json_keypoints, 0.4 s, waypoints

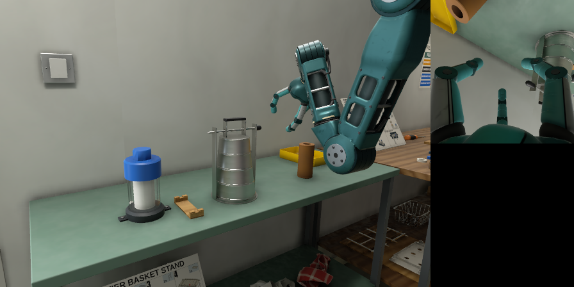R 342 -278 240, 50 -36 -79, 55 84 -4, 79, tips 0 -48 153, 41 24 152, -42 24 152. Base. Camera 162 677 363, 41 -89 -22, -91 -42 0
{"arm": {"points": [282.6, -234.1, 335.0, 315.2, -318.9, 242.3, 369.5, -236.2, 238.7], "thumb": [0.0, -47.7, 152.9], "index": [41.2, 23.8, 152.5], "middle": [-41.6, 24.0, 152.4]}, "base": [0.0, 0.0, 0.000]}

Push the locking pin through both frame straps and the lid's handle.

{"done": true}
